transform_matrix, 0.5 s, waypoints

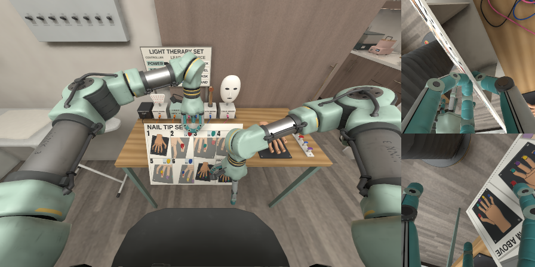R 361 -121 958, 0 -1 -100, 100 0 0, 142, tips 0 -83 147, 71 41 146, -71 41 147. L 520 30 1097, -13 0 -99, 99 0 -13, 0, tips 0 12 147, 5 -4 145, -5 -4 145. Base. Head 0 45. Camera 108 -1 1487, 70 0 -71, 0 -100 0
right matrix: 0.001 1.000 -0.002 0.361 1.000 -0.001 -0.008 -0.121 -0.008 -0.002 -1.000 0.958; gripper: 0.142; thumb: 0.000 -0.083 0.147; index: 0.071 0.041 0.146; middle: -0.071 0.041 0.147
left matrix: -0.002 0.992 -0.128 0.520 1.000 0.002 0.001 0.030 0.001 -0.128 -0.992 1.097; gripper: 0.000; thumb: 0.000 0.012 0.147; index: 0.005 -0.004 0.145; middle: -0.005 -0.004 0.145
base: 0.000 0.000 0.000
head: 0.000 0.784

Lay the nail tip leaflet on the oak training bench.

right matrix: 0.000 1.000 0.002 0.370 1.000 0.000 -0.004 0.031 -0.004 0.002 -1.000 0.915; thumb: 0.000 -0.082 0.147
left matrix: -0.002 0.993 -0.117 0.520 1.000 0.002 0.002 0.031 0.003 -0.117 -0.993 1.096; gripper: 0.029; thumb: 0.000 -0.015 0.130; index: -0.023 0.013 0.119; middle: 0.023 0.014 0.119
